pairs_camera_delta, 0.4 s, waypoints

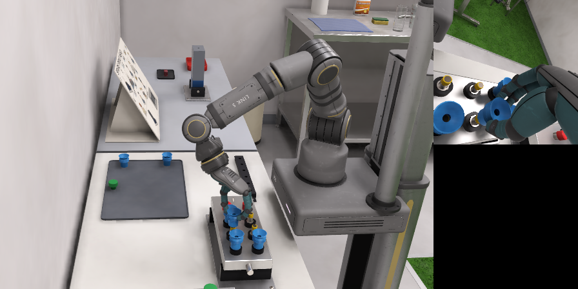R 42 156 1171, -5 89 45, 85 28 -46, 26, tips 12 18 104, 20 57 105, 5 57 105. Base. Camera 812, 5 -89 -45

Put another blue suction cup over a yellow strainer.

position x=+0 y=+9 z=+5 grip=-15 thumb thumb_x=+1 thumb_y=+14 thumb_z=-3 index index_x=-1 index_y=-6 index_z=-2 middle middle_x=+0 middle_y=-6 middle_z=-2 | base forward=+0 left=+0 turn_left=+0.0
